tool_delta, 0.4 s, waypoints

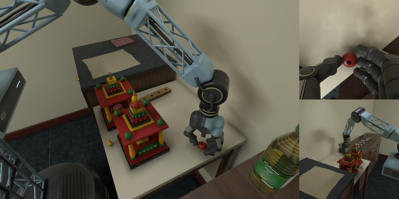R 171 565 393, 1 100 0, 91 -1 -41, 31, tips 0 -26 176, 30 23 177, 0 28 178, -30 22 177. Base. Camera 1364, -4 63 77, 100 7 0

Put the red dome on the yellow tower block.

R511474450499499500486t500503499i500501500m500495499r500501500 B500500500
